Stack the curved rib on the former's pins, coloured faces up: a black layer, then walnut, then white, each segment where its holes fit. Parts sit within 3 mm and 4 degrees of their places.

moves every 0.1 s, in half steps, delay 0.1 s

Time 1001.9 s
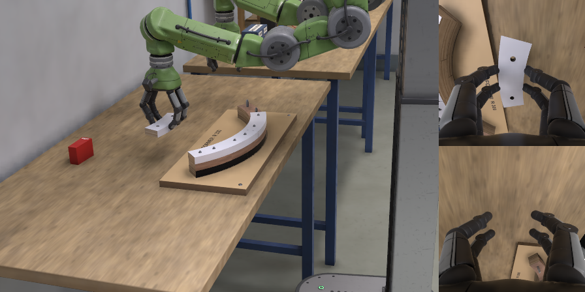C522 R499649793501600501598499483066t518459647i518541647m482541646r482460646e568602762 L460651675499600501409499541037t519526646i518473646m482473646r482526646e536603661

L586496574501470498500
L587500575501470498500
L587500575501470498500
L587500575501470498500
L586500574502470497500
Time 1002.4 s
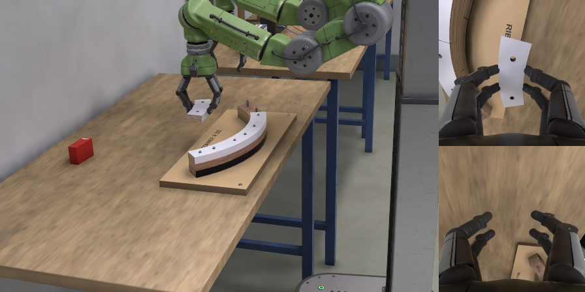C522 R499649793501600501598499483066t518459647i518541647m482541646r482460646e568602762 L483650694498600501401498514037t519526646i518473646m482473646r482526646e552608664

L586500574502470497500e532504506
L586502574501470498500e527500505
L589504574501470498500e525500506
L585506571501472498500e519504507
L569506556501478498500e511506509
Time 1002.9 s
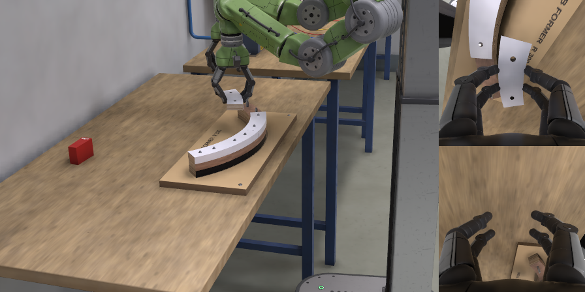C522 R499649793501600501598499483066t518459647i518541647m482541646r482460646e568602762 L506650714499600500401499486037t519526646i518473646m482473646r482526646e561609665

L548508537501484498500e506506506
L527506521501490498500
R502498497 L514504511501494498500
L507502504
hold
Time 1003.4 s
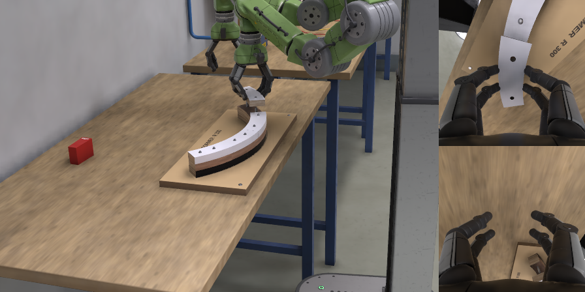C522 R500649793501600501598499483066t518459647i518541647m482541646r482460646e568602762 L517652724499600500404499473037t519526646i518473646m482473646r482526646e562611666

L503500499
hold
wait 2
L499506497
L498514496500502500500
L499516497
